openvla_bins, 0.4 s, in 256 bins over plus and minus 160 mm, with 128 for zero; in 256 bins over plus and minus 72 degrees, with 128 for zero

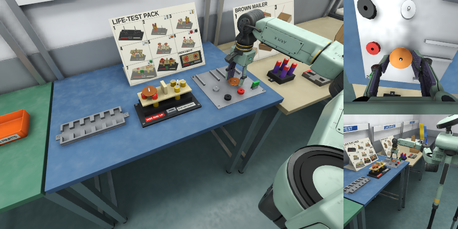R 292 -163 784, 5 67 74, -51 -62 60, 56. Base. Camera 517, -5 -67 -74

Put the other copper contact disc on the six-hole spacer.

106 118 106 127 124 123 103 128 128 128
